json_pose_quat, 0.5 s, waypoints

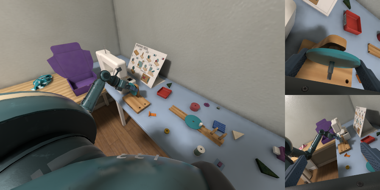R 364 -256 354, 24 97 -7, 93 -25 -27, 110. L 503 385 112, 61 -42 -67, -24 -91 35, 96. Base. Head 32 43. Camera 100 44 536, 62 39 -68, 53 -85 0
{"right": {"position": [0.364, -0.256, 0.354], "rotation": [0.488, -0.632, -0.368, -0.476], "gripper": 0.110}, "left": {"position": [0.503, 0.385, 0.112], "rotation": [0.211, 0.912, -0.052, 0.348], "gripper": 0.096}, "base": [0.000, 0.000, 0.000], "head": [0.560, 0.746]}

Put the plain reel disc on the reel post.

{"right": {"position": [0.363, -0.256, 0.354]}, "left": {"position": [0.516, 0.383, 0.112], "rotation": [0.211, 0.912, -0.052, 0.349], "gripper": 0.086}}
